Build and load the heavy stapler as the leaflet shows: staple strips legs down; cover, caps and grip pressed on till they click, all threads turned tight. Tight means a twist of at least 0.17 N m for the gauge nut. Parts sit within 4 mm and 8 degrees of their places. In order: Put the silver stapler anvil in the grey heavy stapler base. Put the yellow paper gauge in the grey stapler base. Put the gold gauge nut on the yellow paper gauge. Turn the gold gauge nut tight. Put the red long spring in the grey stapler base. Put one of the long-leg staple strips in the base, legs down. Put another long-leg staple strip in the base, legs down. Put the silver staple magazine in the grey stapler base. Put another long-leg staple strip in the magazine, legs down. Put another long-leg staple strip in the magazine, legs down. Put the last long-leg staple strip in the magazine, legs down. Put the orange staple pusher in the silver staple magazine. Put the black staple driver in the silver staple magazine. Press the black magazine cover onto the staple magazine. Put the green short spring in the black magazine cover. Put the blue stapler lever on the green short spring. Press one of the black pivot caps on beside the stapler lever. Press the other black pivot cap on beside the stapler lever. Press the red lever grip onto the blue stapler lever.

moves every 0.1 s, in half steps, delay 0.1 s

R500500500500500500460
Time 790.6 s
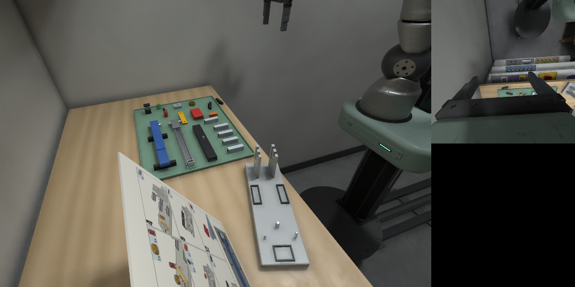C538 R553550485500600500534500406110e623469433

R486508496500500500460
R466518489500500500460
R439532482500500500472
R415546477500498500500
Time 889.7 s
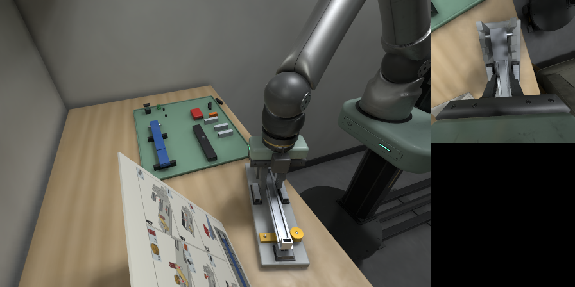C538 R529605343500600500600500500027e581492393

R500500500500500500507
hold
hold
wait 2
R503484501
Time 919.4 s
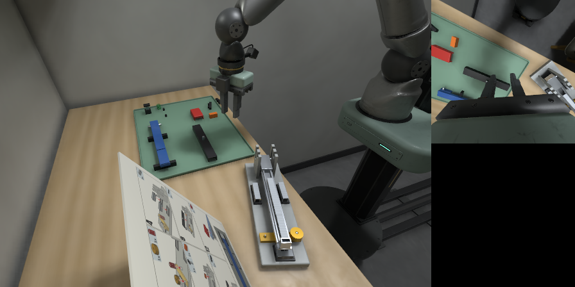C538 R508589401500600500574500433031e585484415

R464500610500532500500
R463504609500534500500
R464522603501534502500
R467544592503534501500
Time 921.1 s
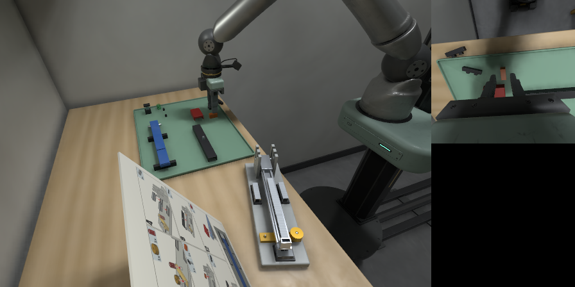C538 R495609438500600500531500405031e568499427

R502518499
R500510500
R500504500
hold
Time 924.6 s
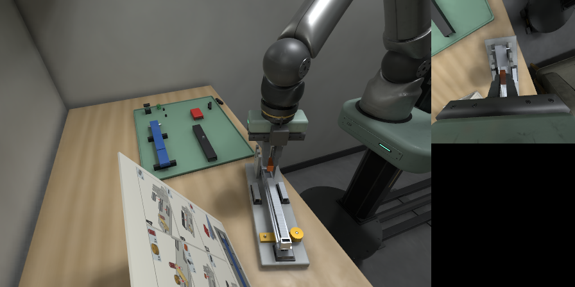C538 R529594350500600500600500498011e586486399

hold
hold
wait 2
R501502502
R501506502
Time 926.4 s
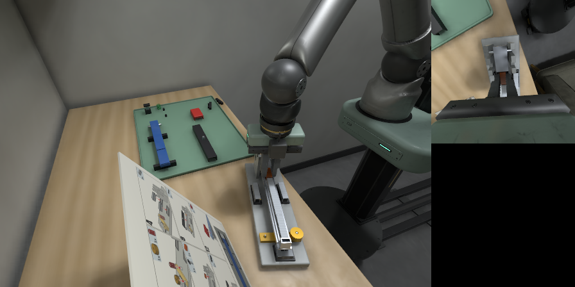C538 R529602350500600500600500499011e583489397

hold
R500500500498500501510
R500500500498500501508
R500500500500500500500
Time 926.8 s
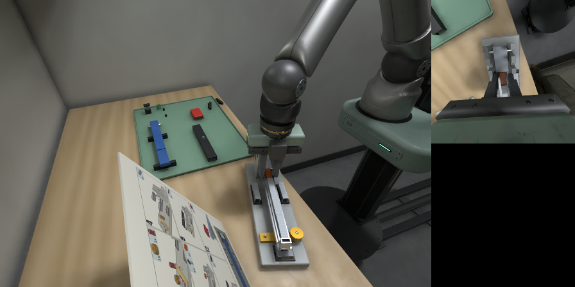C538 R529602350500600499600500499021e583489398

hold
hold
hold
R500488500
R498470501
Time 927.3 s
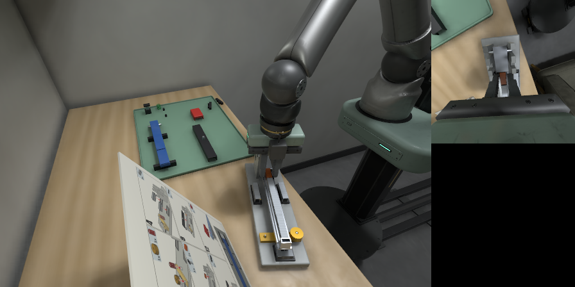C538 R529602350500600500600500499019e583489398

R492446509496508500500
R480434521493518499512
R453446547491524500500
R428470571489528501500
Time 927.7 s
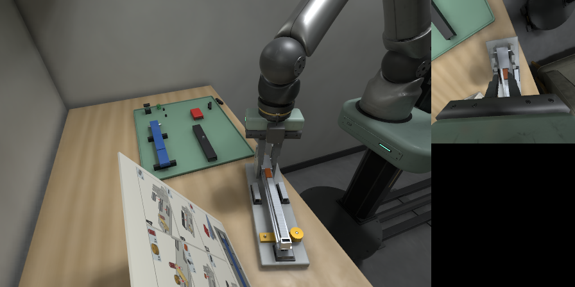C538 R525590353500600496599500490031e587484404

R415490585488528502500
R416502587488528502500
R416506587489530504500
R414506588489530504500
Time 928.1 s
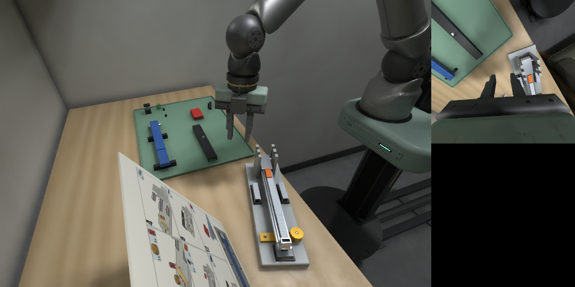C538 R507588372496599487595500468031e581487413

R413506586487530505500
R412508589488530507500
R414506588491528508500
R413506586491528508500
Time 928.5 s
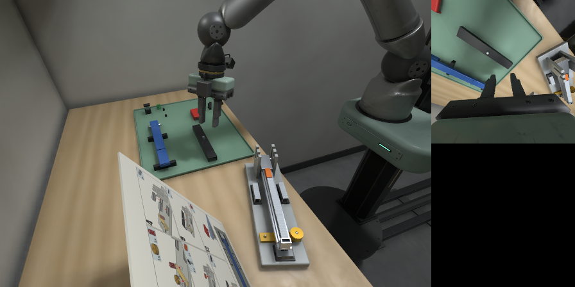C538 R490589389490598481586499450031e575491420

R412506589489530509500
R413506591490530510500
R412506589492530509500
R411506587492530509500
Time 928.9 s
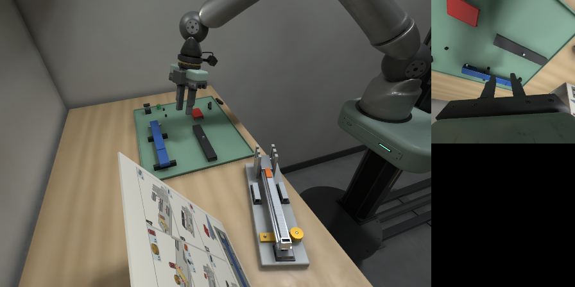C538 R471591409479595477573500432031e567500429

R412506589493530511500
R413506591493532511500
R411506590493532511500
R411510587494530513500
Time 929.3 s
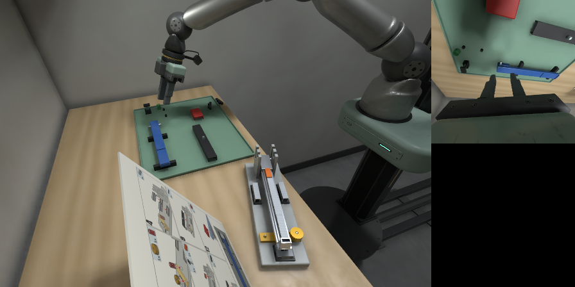C538 R449592431465591478553499415031e556518438

R423520578495528512500
R435532564497524511500
R458538540498516508500
R480534518498510505500
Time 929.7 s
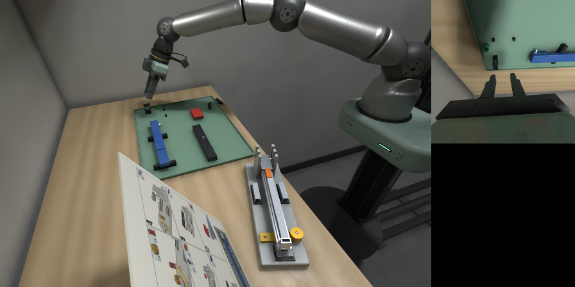C538 R435596446456588482537500407031e550534441

R493518504
hold
hold
hold
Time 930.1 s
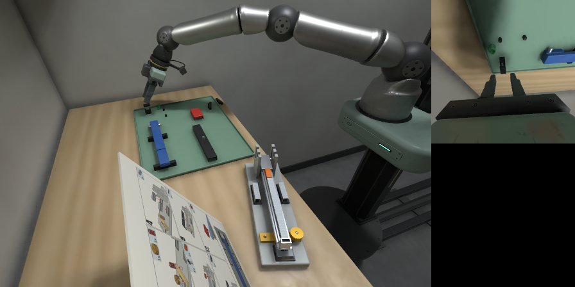C538 R432601448453587484533500405031e548538442

hold
R500516500
R502532499500502500500
R502534499
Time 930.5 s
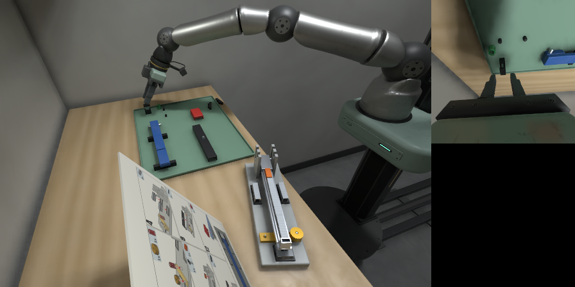C538 R432603448453587484532500405031e548538442

R500522500
hold
R500504500
R500500500500500500476
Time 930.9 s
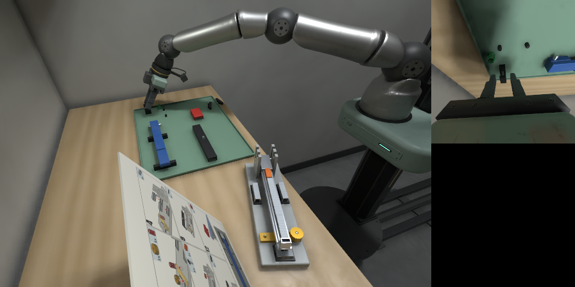C538 R433608448453587484532500405031e548540442

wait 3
R500500500500500500494
hold
hold
R500476500
R504456495
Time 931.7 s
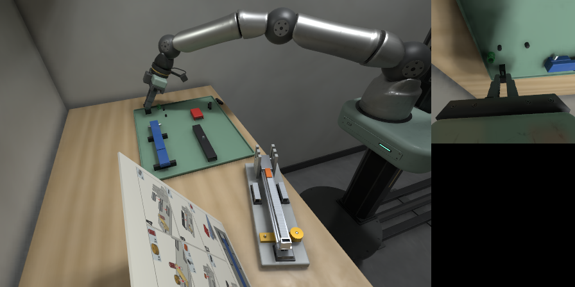C538 R433608448453587484532500405013e548540442

R524454466500502500500
R545468433500504500500
R560476411500506500500
R566488405500506500500
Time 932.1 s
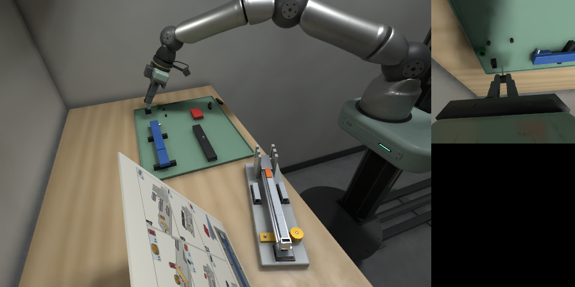C538 R437599440452586485530500405013e552525438

R568494401501506497500
R570494400501508497500
R569494399499508498500
R568494401500506500500
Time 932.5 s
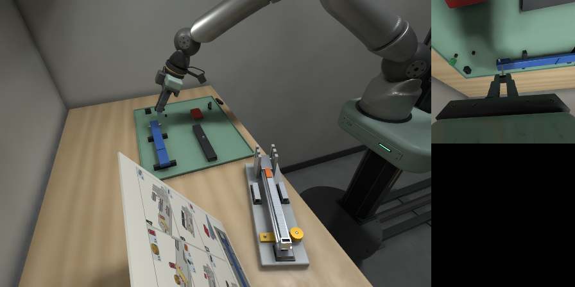C538 R452597419451586488525500403013e562506426

R567494400500506500500
R567492400501506497500
R566492402501506497500
R568492401500506500500
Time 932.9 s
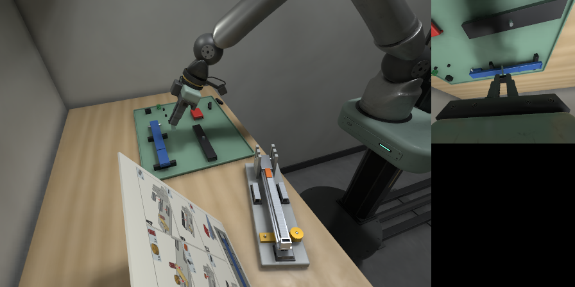C538 R467595397451586490520500402013e572495411

R567492400500506500500
R567492400500508500500
R565494401500508500500
R568494401502506499500
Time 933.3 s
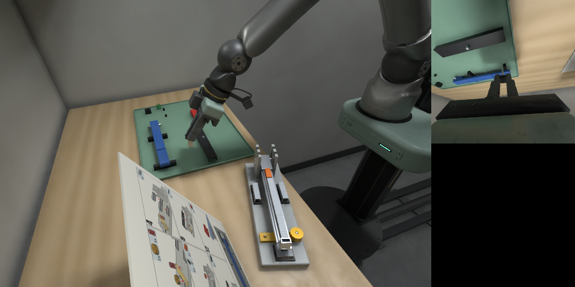C538 R482593375450586492515500401013e583490394

R568492401502506499500
R567492400500506500500
R567492400500506500500
R567494400500506500500
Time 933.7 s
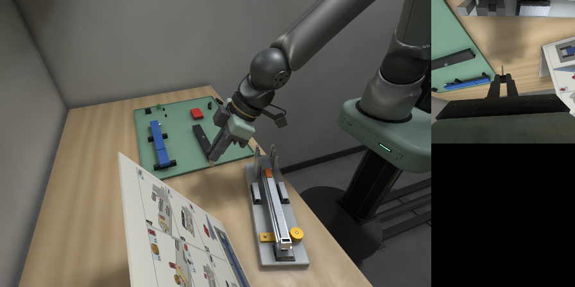C538 R497592353450587495510500401013e597489378

R567494400500508500500
R567494400500508500500
R567492400500506500500
R566492402500506500500e560524448
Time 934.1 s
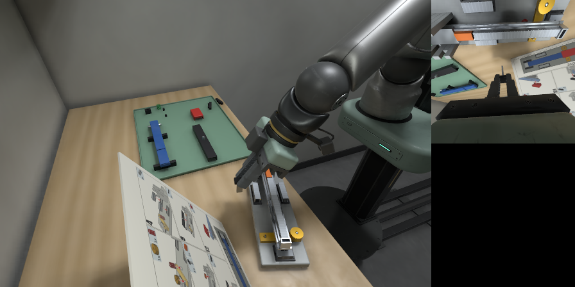C538 R512590331450586498504500400013e611491364

R561494410500506500500
R554500421500504500500
R537506444500502500500
R522508467500502500500
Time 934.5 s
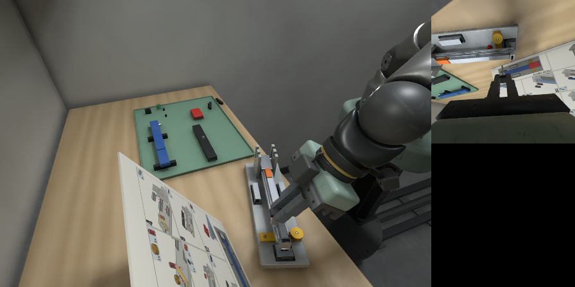C538 R526589309450586500500500400013e623498353

R510506485
hold
hold
hold
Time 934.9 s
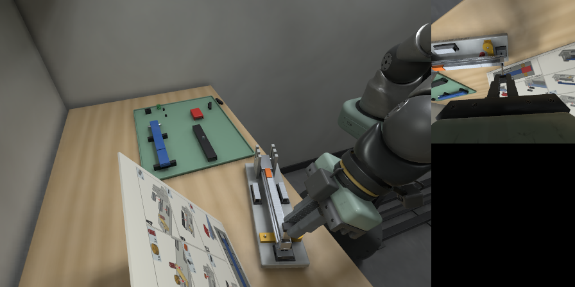C538 R528590306450586501499500400013e624499352

R500502500
R500506500497500499500
R500510500
R500510500
R500512500
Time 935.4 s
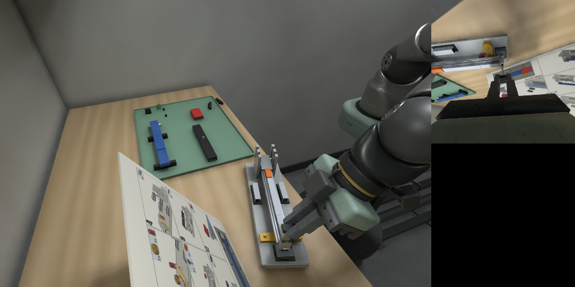C538 R528591306450587499499499400013e624499352

R501512502
R501510502
R500510500
R499510498
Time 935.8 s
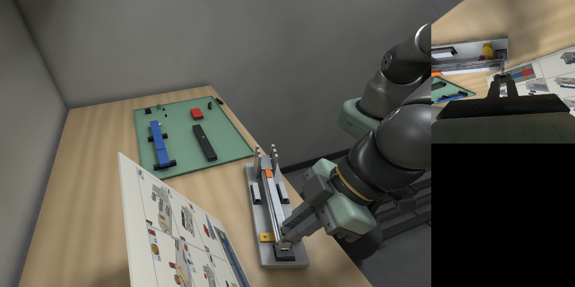C538 R528594307450587500499499400013e624500351

R500510500
R500510500
R500510500
R500508500
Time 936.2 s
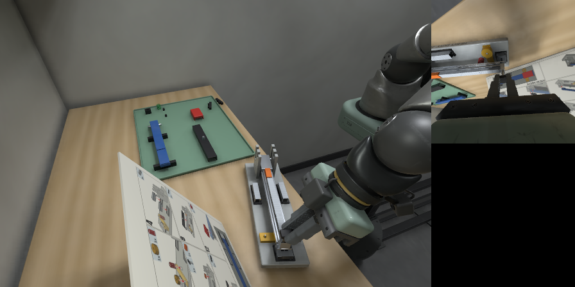C538 R528596306450587500499499400013e623501351

hold
hold
R500502500500500500510
R500502500500500500508
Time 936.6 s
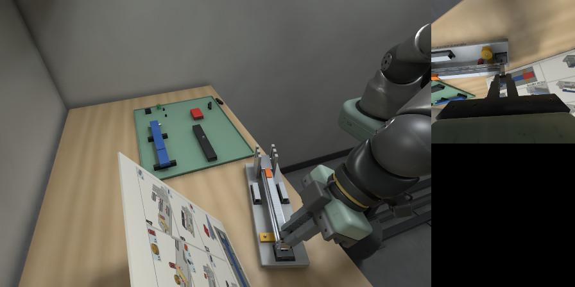C538 R528597306450587499499499400013e623501350

hold
hold
hold
hold
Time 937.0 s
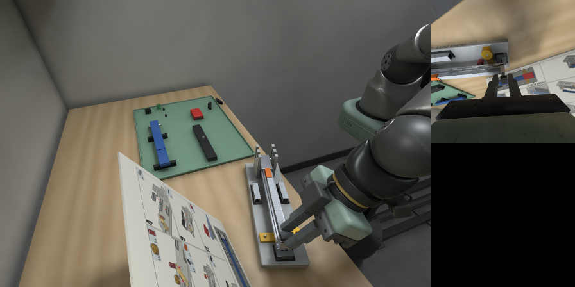C538 R528597307450587499499499400021e623501350

R500480500
R498464505502496499500
R487464530502482495500
R472476560501466490525
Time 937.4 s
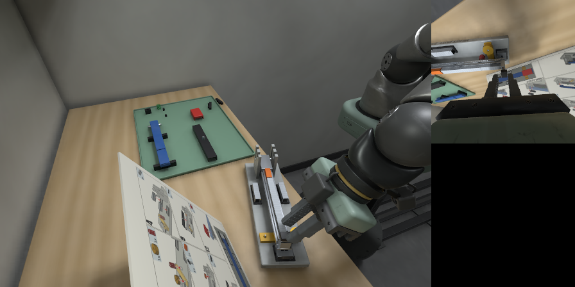C538 R528592307451587498502500400021e623499352

R459488585502454487500
R458496595504448486500
R457498598504448486500
R458498595505448485500
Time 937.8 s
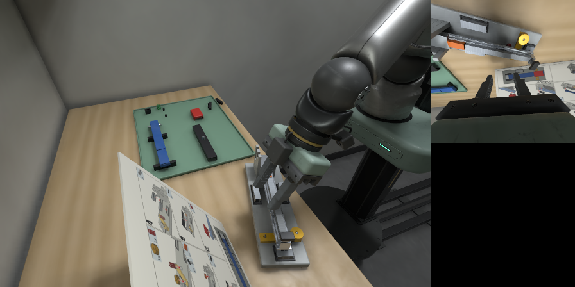C538 R519590326462591485536500407046e608487372

R457500598508446486500
R454500602509444488500
R454500605510442490500
R452500606513442490500e447516556
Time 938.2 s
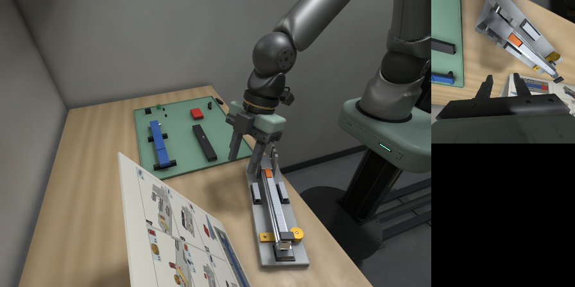C538 R510590348479595478571500430046e592484393

R452500606514442492500
R452500606514442492500
R451502608515442494500
R452502606516442496500
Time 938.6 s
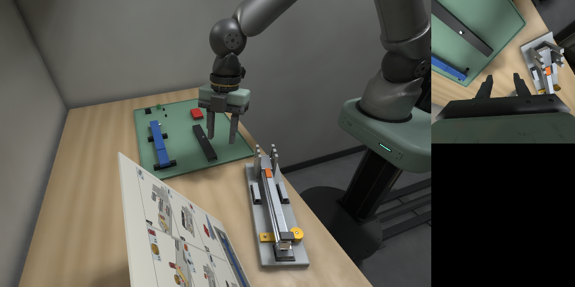C538 R498590374496599484596500472046e578490407

R454510605518442499500
R456524601517442502500
R466548577514446501500
R477564548513454502500
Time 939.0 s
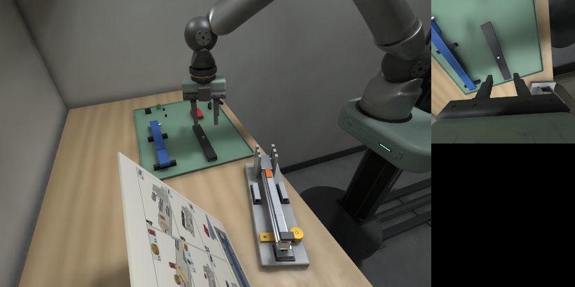C538 R490593394501600494599500511046e571496413

R488560523511466503500
R498542508506480503500
R500522500
hold
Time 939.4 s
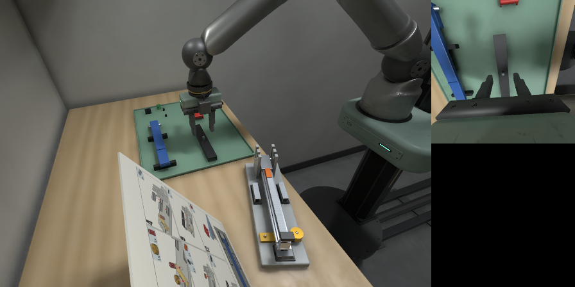C538 R488605398500600500595500532046e565502414

R500498500500500500500
R500498500
hold
hold
R500514500
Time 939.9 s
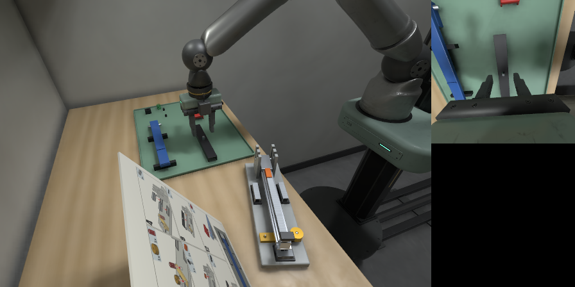C538 R488605398500600500595500532046e565502414

R500530500
R500538500
R500534500
R500526500
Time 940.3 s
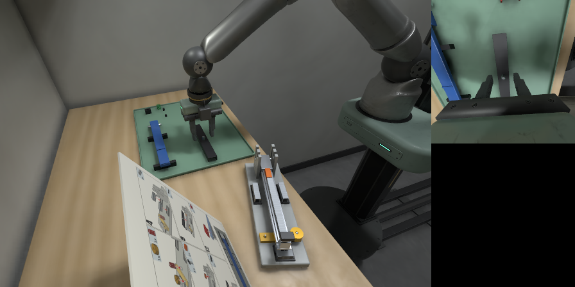C538 R488610398500600500595500532046e563504414

R500518500
R500510500
hold
hold
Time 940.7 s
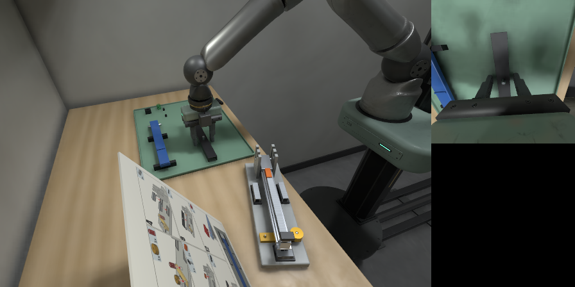C538 R488614398500600500595500532046e562506414

R500500500500500500472
hold
hold
hold
hold
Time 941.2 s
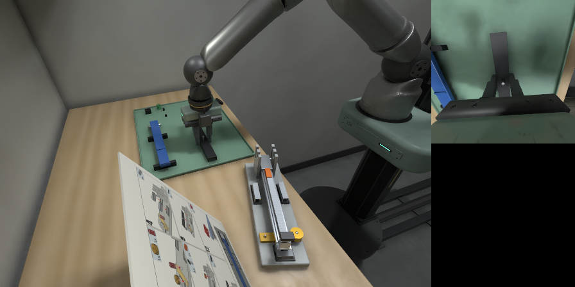C538 R488614398500600500595500532026e562506414

hold
R500488500
R502472499
R502450499500502500500
R502430496500506500500
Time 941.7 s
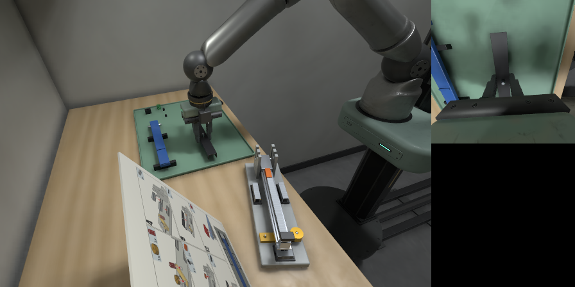C538 R488610398500600500595500532026e563505414

R506410490500510500500
R513400479500510500500
R528412456500510500500
R541436435500510500500e543464466
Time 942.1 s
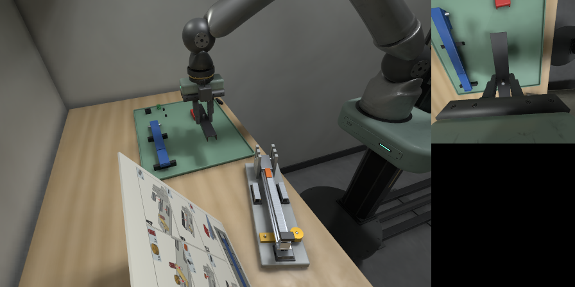C538 R490590395499600500597501526026e570497413

R551466416500512500500
R558490407499512498500
R560500406499510498500
R559502405500510500500
